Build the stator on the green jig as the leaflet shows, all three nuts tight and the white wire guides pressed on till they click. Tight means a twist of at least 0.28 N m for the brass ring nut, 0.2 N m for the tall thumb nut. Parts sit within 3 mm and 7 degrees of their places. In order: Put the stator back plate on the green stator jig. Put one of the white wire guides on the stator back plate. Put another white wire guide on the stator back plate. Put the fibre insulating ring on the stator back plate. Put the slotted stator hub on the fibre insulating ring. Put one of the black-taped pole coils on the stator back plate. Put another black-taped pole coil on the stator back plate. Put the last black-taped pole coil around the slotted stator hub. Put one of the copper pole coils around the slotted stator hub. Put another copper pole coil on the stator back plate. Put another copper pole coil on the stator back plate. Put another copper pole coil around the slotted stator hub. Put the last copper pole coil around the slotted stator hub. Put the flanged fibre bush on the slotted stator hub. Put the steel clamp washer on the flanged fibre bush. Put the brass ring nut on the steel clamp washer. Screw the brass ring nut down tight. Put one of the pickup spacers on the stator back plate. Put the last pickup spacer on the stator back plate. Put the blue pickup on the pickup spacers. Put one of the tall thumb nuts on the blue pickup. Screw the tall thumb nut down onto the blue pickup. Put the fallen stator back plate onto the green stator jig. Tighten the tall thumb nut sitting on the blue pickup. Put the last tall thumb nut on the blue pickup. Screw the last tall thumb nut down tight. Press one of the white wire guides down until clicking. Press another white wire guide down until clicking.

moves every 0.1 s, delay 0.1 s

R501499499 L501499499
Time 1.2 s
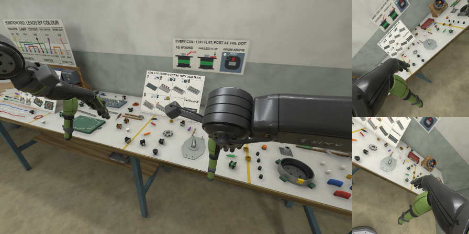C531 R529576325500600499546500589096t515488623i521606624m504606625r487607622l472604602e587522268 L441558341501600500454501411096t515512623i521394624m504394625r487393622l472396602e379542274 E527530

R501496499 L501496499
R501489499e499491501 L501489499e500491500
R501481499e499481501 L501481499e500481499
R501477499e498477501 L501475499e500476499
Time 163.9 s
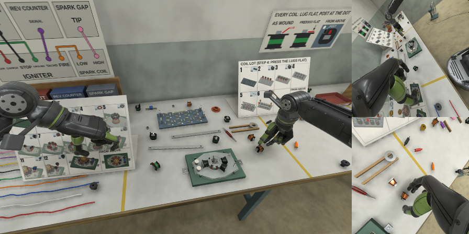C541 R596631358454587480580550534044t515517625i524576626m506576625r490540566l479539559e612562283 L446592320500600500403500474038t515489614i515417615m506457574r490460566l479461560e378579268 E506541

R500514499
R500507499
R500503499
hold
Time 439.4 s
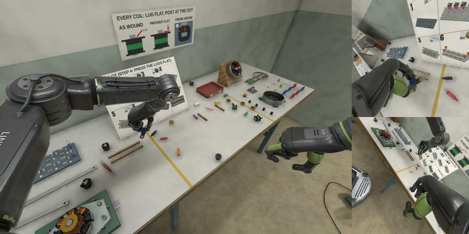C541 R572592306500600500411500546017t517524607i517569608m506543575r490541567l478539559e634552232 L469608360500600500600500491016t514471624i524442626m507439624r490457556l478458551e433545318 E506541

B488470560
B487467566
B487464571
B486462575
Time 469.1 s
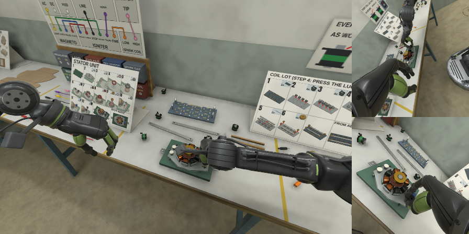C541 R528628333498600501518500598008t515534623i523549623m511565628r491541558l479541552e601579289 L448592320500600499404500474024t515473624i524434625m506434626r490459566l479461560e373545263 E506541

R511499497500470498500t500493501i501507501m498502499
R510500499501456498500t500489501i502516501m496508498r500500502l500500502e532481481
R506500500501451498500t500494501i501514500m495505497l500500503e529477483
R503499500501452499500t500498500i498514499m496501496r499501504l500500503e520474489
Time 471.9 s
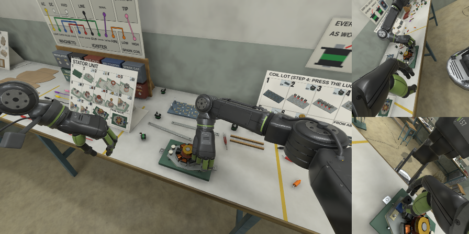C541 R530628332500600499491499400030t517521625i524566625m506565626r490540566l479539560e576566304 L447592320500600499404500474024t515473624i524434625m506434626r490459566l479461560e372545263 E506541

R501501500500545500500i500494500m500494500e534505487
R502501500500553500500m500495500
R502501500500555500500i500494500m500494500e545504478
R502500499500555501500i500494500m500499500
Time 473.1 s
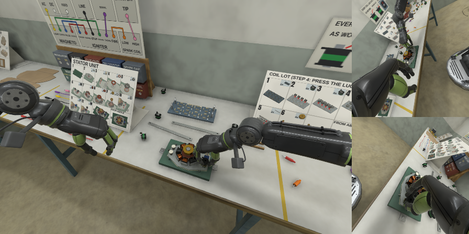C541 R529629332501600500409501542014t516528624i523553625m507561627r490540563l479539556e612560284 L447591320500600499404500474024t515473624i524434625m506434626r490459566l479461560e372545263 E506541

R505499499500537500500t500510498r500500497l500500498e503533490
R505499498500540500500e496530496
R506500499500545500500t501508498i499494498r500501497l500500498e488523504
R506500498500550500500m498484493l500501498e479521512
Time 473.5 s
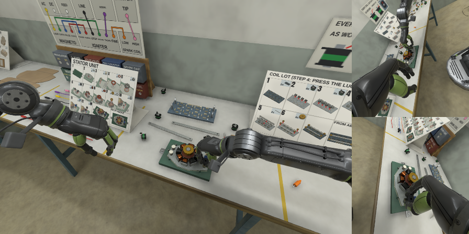C541 R529629332500600499444501583014t515530624i523554625m507564628r490540559l479540554e613571281 L447592320500600499404500474024t515473624i524434625m506434626r490459566l479461560e372545263 E506541

R506501498500554500500t500507498e470520519
R508501498500552499500t500504499i499497499m498486495
R511501497500532498500t500499501i501503501m499495499
R512500496500506498500t500495501i501506502m499500500r500500501l500499501
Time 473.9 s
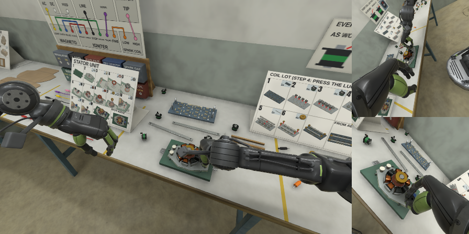C541 R528628333498600501514500599007t515534622i522548623m509565628r490541557l478541552e602579288 L448592320500600499404500474024t515473624i524434625m506434626r490459566l479461560e373545263 E506541

R512500496500479498500t500493501i501507501m499502499
R511500498500460498500t500492501i500507501m498503499
R509500499501452498500t500492500i500512500m496506497r500500503l501499502e531479481
R505500500501451499500t500497500i501514499m496502496r500500504l501498503e525474486
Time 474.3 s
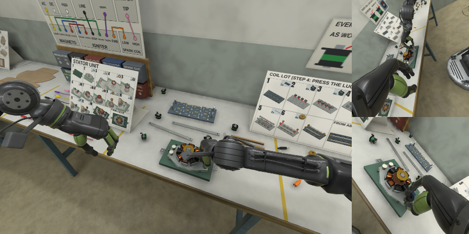C541 R529628332500600500488500599022t515528624i524558625m511571629r490541558l478540553e607577285 L448591320500600500404500474024t515473624i524434625m506434626r490459566l479461560e373545263 E506541

R502499500501454500500t500499501i499512499m496500497l500500505e516472493
R500497500501459501500t500500501i499509499m499498499r500500502
R499497499501462501500i499500500m500498500r500500502l500501503e500471506
R500497499501465501500i500496501r500500502
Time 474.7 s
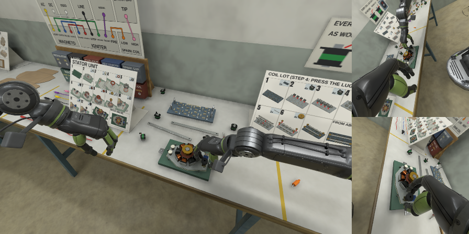C541 R529628332501600499427501569034t515524624i524574625m506572625r490541562l478539558e613566281 L447592320500600499404500474024t515473624i524434625m506434626r490459566l479461560e371545263 E506541

R501497500501468500500m500499501r500500502
R500499499501467500500r500500502
R500499499501463501500m500499500
R500499498500459500500r500500501e481510515
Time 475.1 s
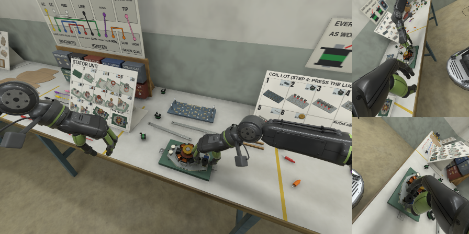C541 R529628332501600500403501523032t515524624i524570625m506571626r490541565l478539559e611562285 L447592320500600499404500474024t515473624i524434625m506434626r490459566l479461560e372545263 E506541

R500499498500454500500
R500499498501451500500
R500500498501449500500e461502525
R501500498500448499500
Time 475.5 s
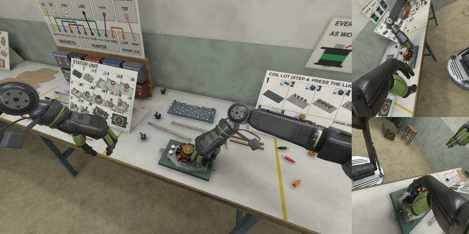C541 R529628332500600500410500457031t515524625i524570625m506570625r490541565l478539559e600567292 L447592320500600499404500474024t515473624i524434625m506434626r490459566l479461560e371545263 E506541

R501500498501448499500
R500500498501449499500i500497500m500498500e456496518
R500501499501458499500i500495500m500495500
R500502499501472499500i500495500m500495500
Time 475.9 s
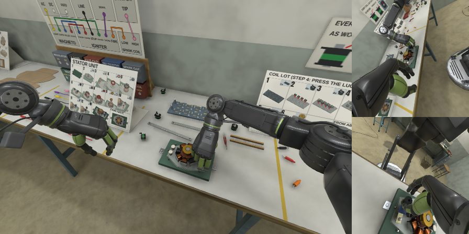C541 R529628331499600500467499406033t518521625i524569626m506569625r490541565l478539559e582566302 L447592320500600499404500474024t515473624i524434625m506434626r490459566l479461560e371545263 E506541

R501502498500487499500i500494500m500495500
R501502498500499499500t497502500i500494500m500495500
R500502499501519499500i500494500m500495500
R500502499501540499500i500494500m500495500e529504490
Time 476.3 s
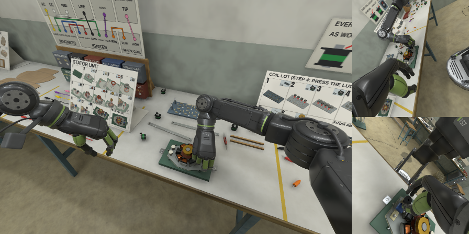C541 R530628332499600499490499401026t518521625i524562626m506563625r490541565l478539559e577566304 L447592320500600499404500474024t515473624i524434625m506434626r490459566l479461560e372545263 E506541

R501502500500552500500i500494500m500495500
R502502500499555501500i500494500m500495500e545504479
R503501499499555501500i500499500m500495500
R503501500500555500500t503509499i499497499m500498499e544498473
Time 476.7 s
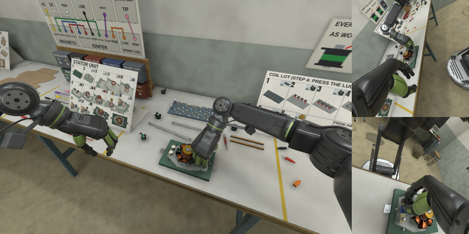C541 R529629332500600500429500430021t513521625i524556626m506557626r490541565l478539559e592567297 L447592320500600499404500474024t515473624i524434625m506434626r490459566l479461560e372545263 E506541

R502500501500551500500t502514497i499496498m499494496r500500498l501500498
R502500501500546501500t501518496i498494497m499490494r500500497e529487480
R502500501501543501500t501514496m499488494l501500497
R503499500501537501500t500513497r500500497e516478489
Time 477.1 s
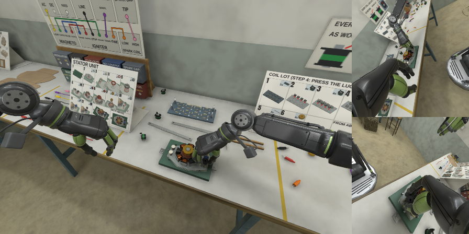C541 R529629332501600499400501498016t515526624i524554625m506560626r490541564l479539558e607564288 L447592320500600499404500474024t515473624i524434625m506434626r490459566l479461560e372545263 E506541

R503499500501533501500i499494498m499489495l500500498
R503499499500532501500r500500497l500500498e507496493
R504499498500533501500e508515490
R504500498500535501500r499500497l500501498e506530489
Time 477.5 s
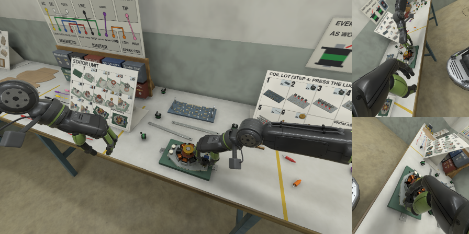C541 R529629333501600499412501548016t514527624i524554625m506561626r491540561l479539555e612558284 L447592320500600499404500473024t515473624i524434625m506434626r490459566l479461560e372545263 E506541

R504500498500537500500e499539492
R505499498500541500500e492536497
R505500498500547500500t501509497r500501498l500501498e484528506
R506501498500552500500e474523515
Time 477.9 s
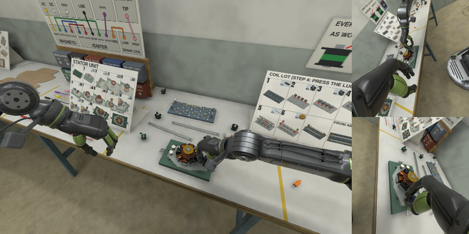C541 R528629333500600499451501587015t513529624i524555626m506564627r490540558l478540553e612572281 L447592320500600499404500474024t515473624i524434625m506434626r490459566l479461560e372545263 E506541

R508502499500555499500t502507498i499495498m499484494r500501499e465522520
R510501498500543499500t500502500i500501500m499491497e471515516
R511500497500519499500t499497501i501504502m499499500r500499501l500500501
R512500497500492498500t499494501i501506501m497501499
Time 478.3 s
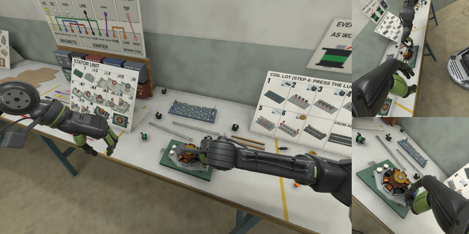C541 R528628333498600501518500598008t515535622i523550624m510566628r490541556l478541551e601581288 L448592320500600499404500474024t515473624i524434625m506434626r490459566l479461560e373545263 E506541

R512500497500468497500t499492501i501506501m497503500
R510500498501455498500t500490501i500514501m497506499r500500502l501499502
R508500500501451499500t501495501i500515500m496504498l501499504e529478482
R504499501501452499500i499514499m497500497r500500504l500500503e521472490
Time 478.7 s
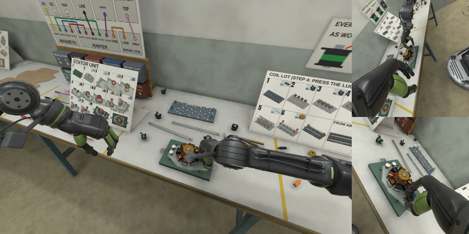C541 R529628332500600499478501598025t513526624i525560626m509572628r490540558l478541553e609577283 L448591320500600500404500474024t515473624i524434625m506434626r490459566l479461560e372545264 E506541

R500498500501457500500i499509499m497498498l500500503e512472497
R498497499501461501500i499503500m499498499e505470503
R499497499501463501500t501500500i500497500m501498500r500500502l500500502e498471508
R500497500501467501500r500500502
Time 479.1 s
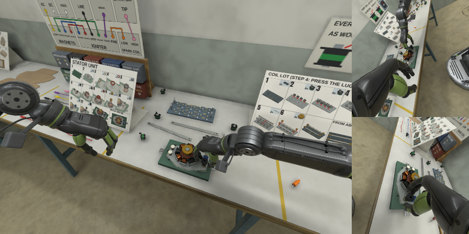C541 R529629332501600499422502563034t514524624i523574625m505571625r490540562l478540557e613565282 L447592320500600499404500473024t515473624i524434625m506434626r490459566l479461560e371545263 E506541

R501498500501468501500i500497500r500500502l500500501
R501500499501466500500r500500502
R501499498501461500500r500500502l501499501
R500499498500457500500r500500502
